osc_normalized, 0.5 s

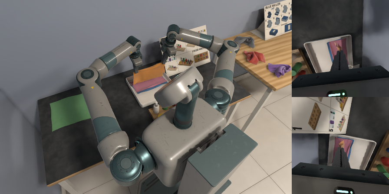R 613 -399 983, 25 4 -97, -95 19 -24, 2. L 654 -192 983, 21 -13 -97, 95 -19 24, 2. Base. Camera -184 315 1810, 55 -38 -75, -60 -80 -4

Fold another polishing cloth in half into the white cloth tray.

[-0.089, 0.018, -0.202, 0.002, -0.015, -0.002, 0.94, -0.089, 0.015, -0.199, -0.003, -0.004, 0.001, 0.94, 0.000, 0.000, 0.000]
